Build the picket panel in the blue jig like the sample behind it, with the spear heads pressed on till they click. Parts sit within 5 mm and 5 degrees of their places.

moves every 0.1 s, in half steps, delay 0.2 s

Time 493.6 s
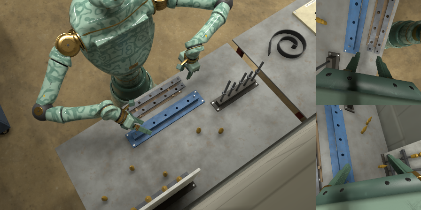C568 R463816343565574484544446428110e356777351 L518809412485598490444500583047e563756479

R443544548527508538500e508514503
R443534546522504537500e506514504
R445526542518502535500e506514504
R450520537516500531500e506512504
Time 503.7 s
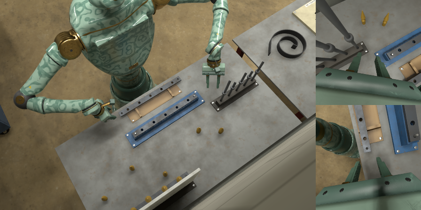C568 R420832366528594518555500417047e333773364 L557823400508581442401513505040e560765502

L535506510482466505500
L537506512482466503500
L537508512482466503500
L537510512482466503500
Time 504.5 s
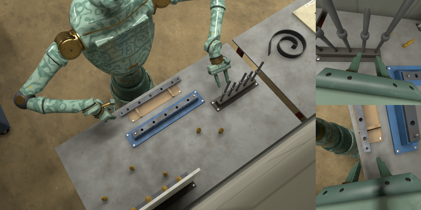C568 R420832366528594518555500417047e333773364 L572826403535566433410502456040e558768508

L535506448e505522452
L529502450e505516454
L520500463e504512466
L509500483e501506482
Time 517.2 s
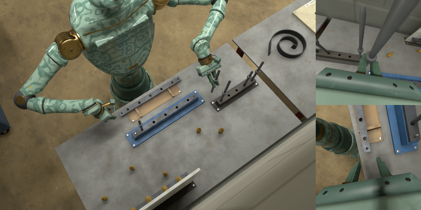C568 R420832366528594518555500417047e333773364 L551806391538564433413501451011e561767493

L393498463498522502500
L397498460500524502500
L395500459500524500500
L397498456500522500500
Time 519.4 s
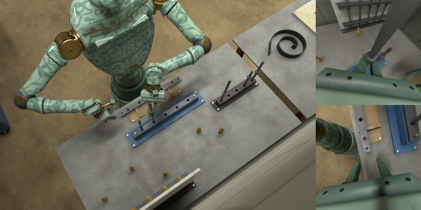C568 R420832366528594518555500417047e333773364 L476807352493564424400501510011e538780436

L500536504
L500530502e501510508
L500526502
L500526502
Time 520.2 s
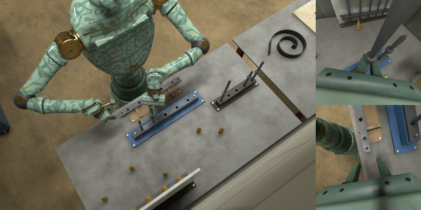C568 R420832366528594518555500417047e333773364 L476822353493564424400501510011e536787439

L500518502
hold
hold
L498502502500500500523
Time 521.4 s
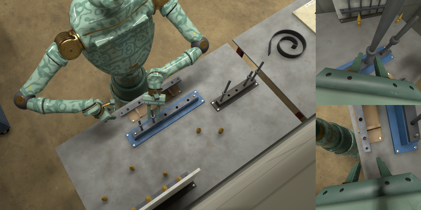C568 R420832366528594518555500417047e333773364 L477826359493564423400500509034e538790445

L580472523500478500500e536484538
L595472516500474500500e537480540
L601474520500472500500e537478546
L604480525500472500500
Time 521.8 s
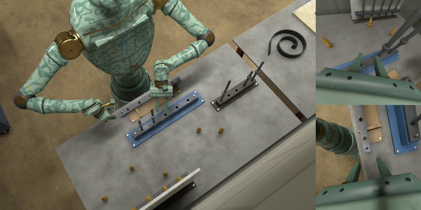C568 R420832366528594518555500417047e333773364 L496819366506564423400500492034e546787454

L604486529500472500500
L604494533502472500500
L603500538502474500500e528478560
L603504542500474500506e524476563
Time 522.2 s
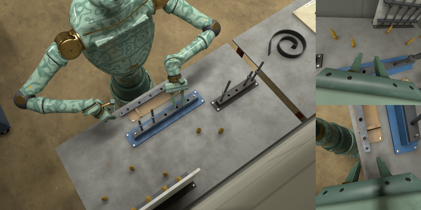C568 R420832366528594518555500417047e333773364 L515817372519564426403500475034e553783466

L597510544500476498500e520480563
L595516548500476498500e514482563
L591520550500476500500e510482561
L591522550500476500500e508482560
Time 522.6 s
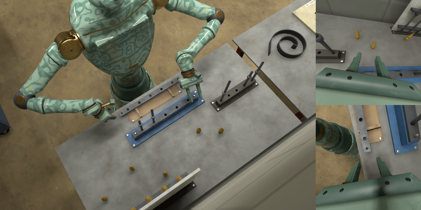C568 R420832366528594518555500417047e333773364 L537819382533564431410500457040e558778480

L590528554500478500500e506482558
L583526543500480500500
L574522521500484500500
L564516494500490500500
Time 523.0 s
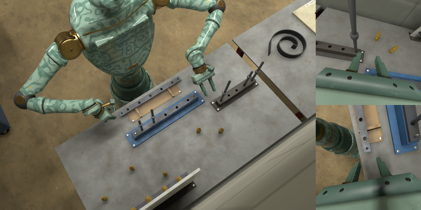C568 R420832366528594518555500417047e333773364 L556825393543564437418499443040e559774492

L552510471
L539506459500498500500
L530504462
L518500473
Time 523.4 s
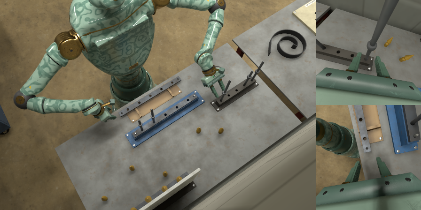C568 R420832366528594518555500417047e333773364 L569828387546564439421499439040e559775490

L507498488
hold
hold
hold
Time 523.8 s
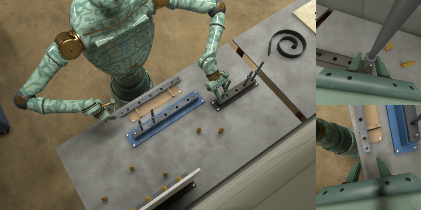C568 R420832366528594518555500417047e333773364 L571828384547564439421499439040e559775487

hold
L500500502500500498482
L500498502500500498460
hold
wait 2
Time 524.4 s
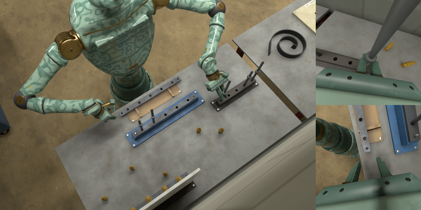C568 R420832366528594518555500417047e333773364 L571828384547564439421500439011e559776487

L500494502
L500474502
L498448500
L498428500e510466501
L496420500
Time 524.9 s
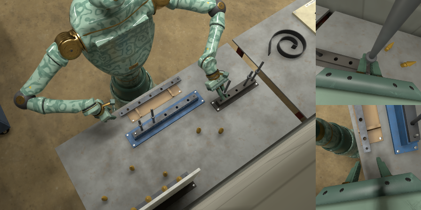C568 R420832366528594518555500417047e333773364 L571824385547564439421500439011e560774487

L480430495500504500500
L459450489500512500500
L431474480500520500500
L408488474500526500500
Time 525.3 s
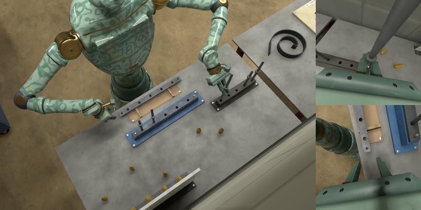C568 R420832366528594518555500417047e333773364 L566809383544564437418500442011e561768487

L396496473500528500500
L390498471500530500500e495512460
L392498473500530500500e493510456
L392498473500530500500e491512454
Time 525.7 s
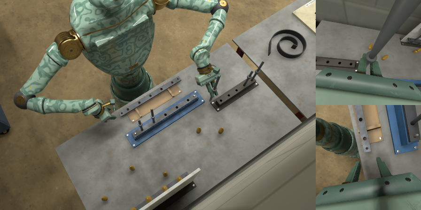C568 R420832366528594518555500417047e333773364 L548807378533564431410501457011e560771480

L390498473500532500500e487516451
L392498475498530500500e485516449
L392498475498530502500
L392498475500530502500
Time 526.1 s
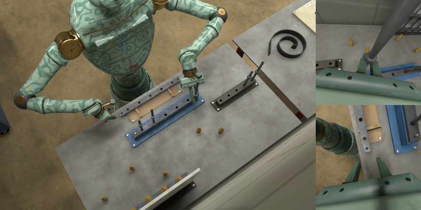C568 R420832366528594518555500417047e333773364 L521808371515564425402501482011e558774469

L394496475500530500500
L400496478500528500500
L423496483500522500500
L447498489500514500500e486500469
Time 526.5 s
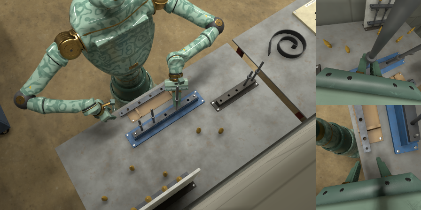C568 R420832366528594518555500417047e333773364 L501808365500564423400501501011e552777456

L474498496500508502500e493496484
L492498501e500498496
hold
hold
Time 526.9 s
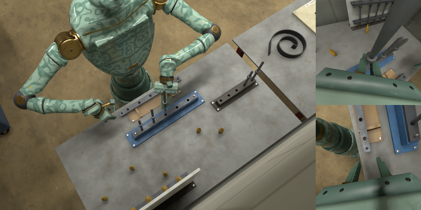C568 R420832366528594518555500417047e333773364 L491808363492565424401501511011e550777452

hold
hold
hold
L502514500498500500500
L502530500496500500500
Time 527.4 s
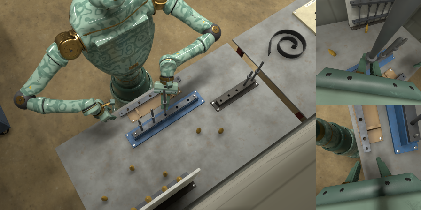C568 R420832366528594518555500417047e333773364 L491808363492565424401500511011e550777452

L500534502
L500528502
L500526502
L498528502
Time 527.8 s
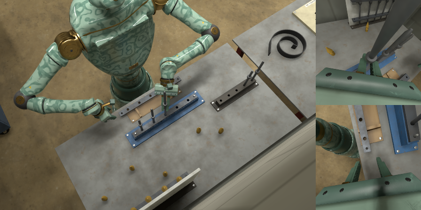C568 R420832366528594518555500417047e333773364 L492814363492563423401500511011e549782454

L500534502
L500540502
L500538502
L500532502e494510504
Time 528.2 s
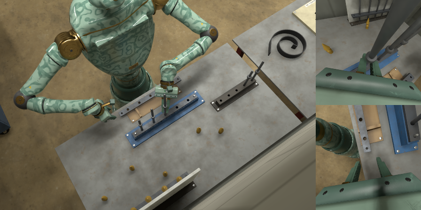C568 R420832366528594518555500417047e333773364 L492823363492563423401500511011e548786456

L500518502
hold
hold
hold
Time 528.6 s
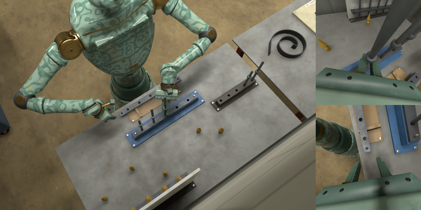C568 R420832366528594518555500417047e333773364 L492827363492563423401500511011e547788456

L500498500500500500523
hold
hold
hold
L501498516
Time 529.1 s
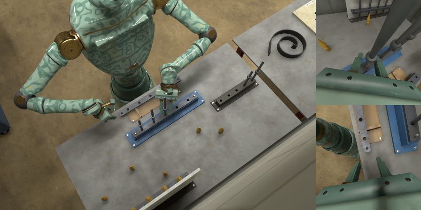C568 R420832366528594518555500417047e333773364 L492827363492563423401500511034e547788456

L505494540
L519494553500496500500
L543494547500494500500
L568498532500490500500
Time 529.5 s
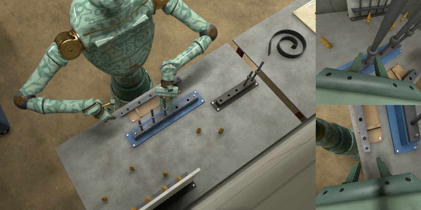C568 R420832366528594518555500417047e333773364 L493826370493563423400500510034e549788462

L593502518500484500500e530470554
L611504513500480500500e527464552
L615504515500480500500
L613504517500480500500
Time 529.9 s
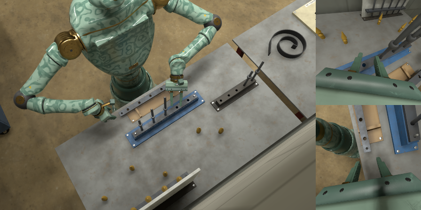C568 R420832366528594518555500417047e333773364 L512826375501563423400500499034e555782474

L616504521502478500500
L614502525502478500500
L610502529500478500500
L612502535500476498500e509472546
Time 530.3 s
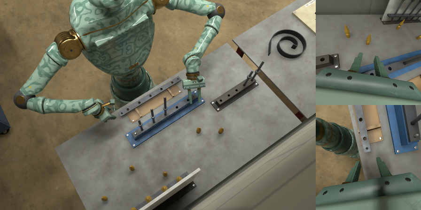C568 R420832366528594518555500417047e333773364 L540827381514564424402500481034e559776486

L611502539500476498500e507470542
L609500545500474500500
L605498549500474500500
L602500556502476500506
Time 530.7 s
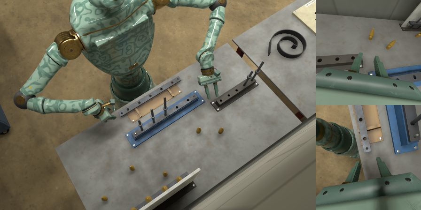C568 R420832366528594518555500417047e333773364 L561827389526564428406500466034e560770496

L598500560502476500500
L596500566500474500500
L593498572500472500500
L587496577500474500500
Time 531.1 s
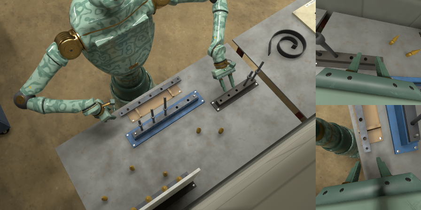C568 R420832366528594518555500417047e333773364 L583827402539564434414500449040e559765505

L581496583500474500500
L575498577500476500500
L568498558502480500500
L562500524502486500500
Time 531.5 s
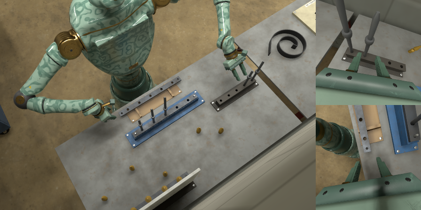C568 R420832366528594518555500417047e333773364 L600827419551564443425499433040e557760513

L557502486500492498500
L550504467
L540502463500498500500e511514457
L526500474
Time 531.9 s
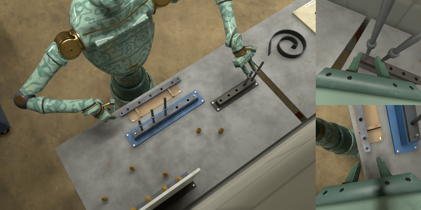C568 R420832366528594518555500417047e333773364 L613827419555564446430500429040e558762509

L511498487
hold
L498498500
hold
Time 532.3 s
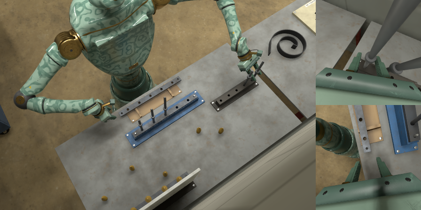C568 R420832366528594518555500417047e333773364 L617827415555564447431500428040e560763505

hold
hold
L500500502500500500482
L500500502500502500460
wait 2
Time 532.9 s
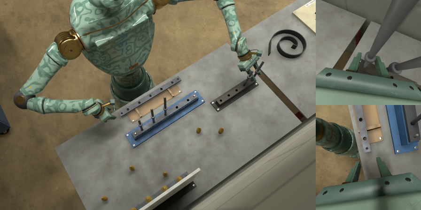C568 R420832366528594518555500417047e333773364 L617827415555564447430500428016e559763505

L500498500
L500494500
L500472500
L500444500
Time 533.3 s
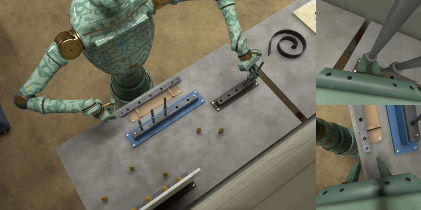C568 R420832366528594518555500417047e333773364 L617827415554565446430500429011e560763505

L498422500
L496410502
L487404509
L473404514498504500500
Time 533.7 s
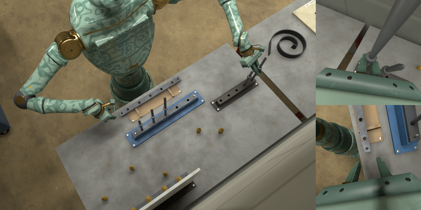C568 R420832366528594518555500417047e333773364 L616812416555564446430500429011e559758509

L450408507498508498500
L430416496500514498500
L415426481500518500500
L408438470500522502500
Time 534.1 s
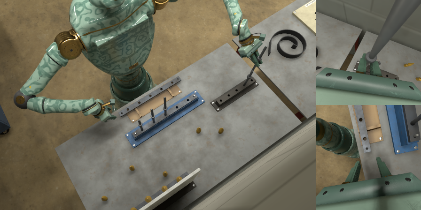C568 R420832366528594518555500417047e333773364 L604791416551564442425500434011e557751517

L403450460500524500500
L401456454500526500500
L399462450498526500500
L396468449498526500500
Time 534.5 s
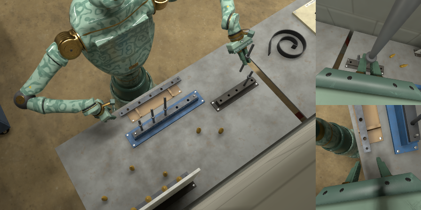C568 R420832366528594518555500417047e333773364 L586782409542564436416501446011e557750516

L394478447500526500500e517502457
L392490447500528502500e517504453
L393500449500528500500
L397512453500526500500
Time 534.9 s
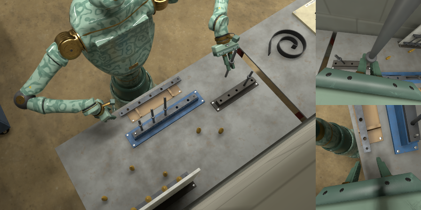C568 R420832366528594518555500417047e333773364 L564778397528564428407500464011e560751507

L397524456498526502500
L399534458498524502500
L401542460500524500500
L403550462500524500500
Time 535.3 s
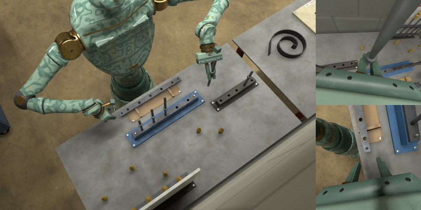C568 R420832366528594518555500417047e333773364 L542783387514564424402500482011e563756494

L406558466500522500500
L410560470500520500500
L414562471500520500500
L422562475500520500500
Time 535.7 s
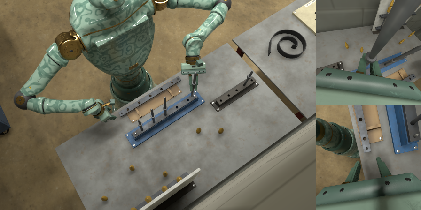C568 R420832366528594518555500417047e333773364 L521795379501564423400501499011e562765479

L441552480500516500500
L459536489500510502500
L480518495
hold
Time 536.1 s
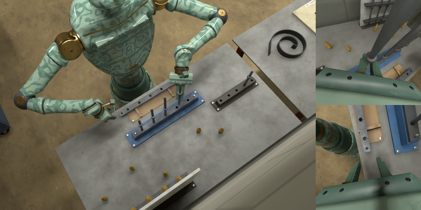C568 R420832366528594518555500417047e333773364 L507807373492564424401500511011e559774471

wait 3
L500498502
hold
hold
L500514502498500498500
L500530502
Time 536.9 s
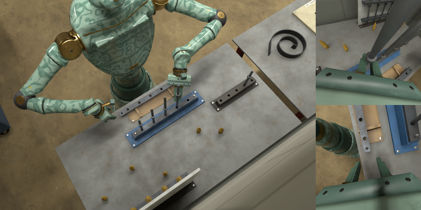C568 R420832366528594518555500417047e333773364 L507807373492564424401500511011e558774470

L500534502
L500530502
L500528502
L500528502
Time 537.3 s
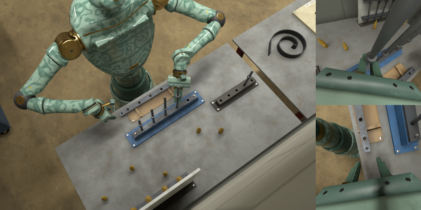C568 R420832366528594518555500417047e333773364 L507814374492564423401501511011e557779472

L500534502e494510504
L500540502
L500538502
L500532502
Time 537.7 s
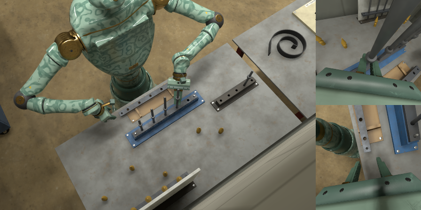C568 R420832366528594518555500417047e333773364 L507821374492564423401501511011e555782473

L500518502
hold
L500500502
hold
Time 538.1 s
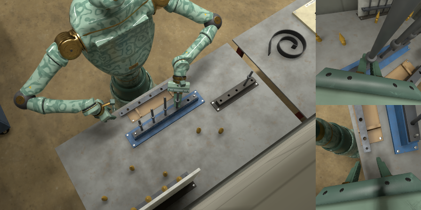C568 R420832366528594518555500417047e333773364 L507827374492564423401501511011e554784473

L500502500500500500523
hold
hold
hold
